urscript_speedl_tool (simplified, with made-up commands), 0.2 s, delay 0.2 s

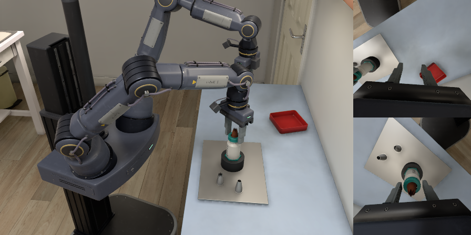R 174 704 916, 0 100 0, -57 0 82, 52. L 243 632 1148, 0 100 0, 64 0 77, 46. Base. Camera 843, -2 56 83, 100 3 0

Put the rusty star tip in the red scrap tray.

right: speedl(in_tool([0.000, 0.000, 0.000, 0.00, 0.01, 0.19]), a=5)
right: rq_move(175)
left: speedl(in_tool([0.000, 0.000, 0.000, 0.00, 0.00, 0.00]), a=5)
left: rq_move(148)
set_base([0.000, 0.000, 0.00])
